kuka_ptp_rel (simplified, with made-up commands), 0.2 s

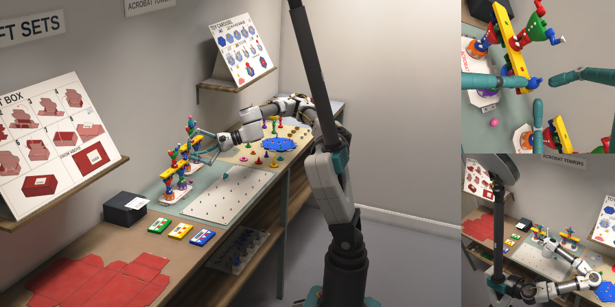R joints 114 56 -84 132 -144 54 -49, 691 -32 143, 84 44 -30, 54 -72 44, 33, tips 0 -23 168, 20 12 168, -20 11 168. Torso joints 127. Camera -228 1682 1002, 35 -84 -40, -92 -39 0

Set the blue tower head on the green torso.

PTP_REL {A1 4.26, A2 -1.75, A3 -0.76, A4 -4.53, A5 12.64, A6 2.42, A7 -3.64}
GRIP(26.2)
SET_thumb({thumb_x 0.0, thumb_y 3.0, thumb_z -1.9})
SET_index({index_x -4.1, index_y -3.1, index_z -1.9})
SET_middle({middle_x 4.1, middle_y -2.0, middle_z -1.9})
